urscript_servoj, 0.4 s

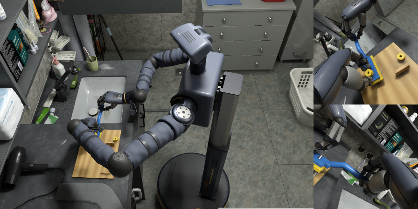R joints 60 9 -86 111 -15 -86 78, 518 117 1098, 63 15 -77, 73 23 64, 9, tips 16 34 125, 22 59 125, 5 57 124, -12 55 121, -28 56 109. L joints 108 66 -117 99 128 -58 -61, 493 278 1092, -1 1 -100, -19 98 1, 23, tips 15 -28 124, 24 -66 126, 6 -66 125, -10 -41 62, -21 -39 57. Torso joints 806. Base. Camera -105 980 2323, 22 -60 -77, -95 -30 -3
servoj([1.0428, 0.1571, -1.5079, 1.9437, -0.2577, -1.5060, 1.3557]) # right
rq_move(231) # right
set_thumb([0.016, 0.034, 0.125]) # right
set_index([0.022, 0.059, 0.125]) # right
set_middle([0.005, 0.057, 0.124]) # right
set_ring([-0.012, 0.055, 0.121]) # right
set_little([-0.028, 0.056, 0.109]) # right
servoj([1.8881, 1.1465, -2.0369, 1.7203, 2.2316, -1.0055, -1.0593]) # left
rq_move(195) # left
set_thumb([0.015, -0.028, 0.124]) # left
set_index([0.024, -0.066, 0.126]) # left
set_middle([0.006, -0.066, 0.125]) # left
set_ring([-0.010, -0.041, 0.062]) # left
set_little([-0.021, -0.039, 0.057]) # left
set_torso([0.806])
set_base([0.000, 0.000, 0.0000])

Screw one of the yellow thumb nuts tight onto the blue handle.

servoj([1.0429, 0.1562, -1.5080, 1.9438, -0.2583, -1.5079, 1.3556]) # right
rq_move(255) # right
set_thumb([0.016, 0.051, 0.119]) # right
set_index([0.021, 0.050, 0.122]) # right
set_middle([0.005, 0.051, 0.121]) # right
set_ring([-0.013, 0.054, 0.121]) # right
set_little([-0.027, 0.056, 0.109]) # right
servoj([2.0227, 1.2700, -2.1584, 1.9986, 1.6780, -0.7298, -0.0769]) # left
set_ring([-0.010, -0.041, 0.065]) # left
set_little([-0.021, -0.039, 0.059]) # left
